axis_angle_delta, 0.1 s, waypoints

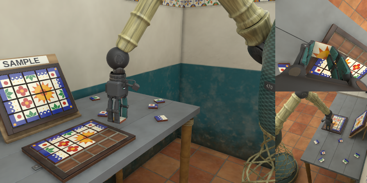R 735 -129 75, 4 5 -100, 51 86 6, 49. Base. Camera 722 671 410, -8 -96 -28, -100 9 -1

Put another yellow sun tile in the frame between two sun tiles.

position: 6.3 5.2 -0.8; rotation: 0.11 -0.07 -0.99 11.0; gripper: 4.2
base: 0.0 0.0 0.0
